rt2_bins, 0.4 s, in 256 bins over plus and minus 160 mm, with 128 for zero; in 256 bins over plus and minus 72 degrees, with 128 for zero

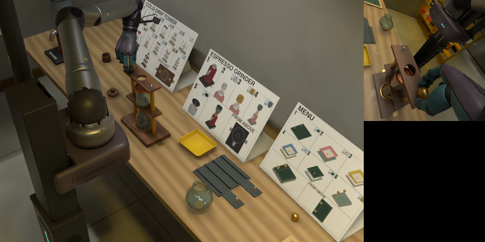R 415 356 290, 1 0 -100, -76 -65 0, 30, tips 15 24 124, 24 69 125, 7 69 126, -10 41 66, -21 39 60. Base. Camera -359 -1049 1377, 44 61 -65, 81 -59 0

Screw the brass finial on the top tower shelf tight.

0 128 128 129 128 128 176 176 128 128 128 128 128 128 128 128 128 128 128 128 128 128 128 128 128 128
